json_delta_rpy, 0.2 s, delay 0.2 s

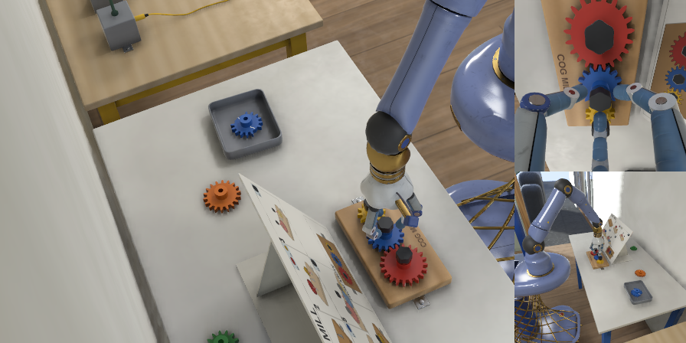R 430 245 77, 1 0 -100, 95 -32 1, 37, tips 0 -26 146, 23 14 146, -23 13 146. Base. Camera 671 1060 1300, -2 -63 -78, -98 17 -11

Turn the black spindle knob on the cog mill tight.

{"arm": {"position": {"x": 0.4, "y": -0.7, "z": 0.0}, "rotation": {"roll": -0.5, "pitch": -0.2, "yaw": 22.9}}}
